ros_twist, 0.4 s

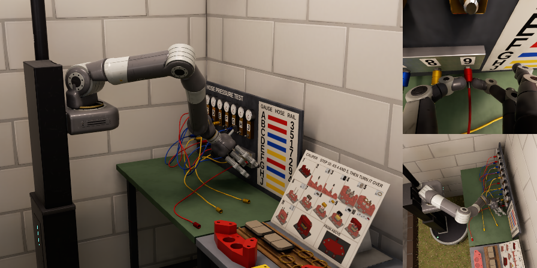R 705 -103 114, 70 -11 -71, -15 -99 0, 9, tips 0 -19 159, 30 95 176, 0 13 161, -30 95 176. Base. Camera -510 -1946 830, 47 85 -26, 88 -48 -1

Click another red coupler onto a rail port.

twist: {linear: {x: -0.002, y: 0.000, z: 0.007}, angular: {x: 0.00, y: 0.00, z: 0.00}}
gripper: {position: 0.017}
thumb: {thumb_x: 0.000, thumb_y: -0.038, thumb_z: 0.014}
index: {index_x: 0.000, index_y: 0.000, index_z: 0.000}
middle: {middle_x: 0.000, middle_y: 0.051, middle_z: 0.024}
ring: {ring_x: 0.000, ring_y: 0.000, ring_z: 0.000}
cmd_vel: {linear: {x: 0.000, y: 0.000}, angular: {z: 0.000}}
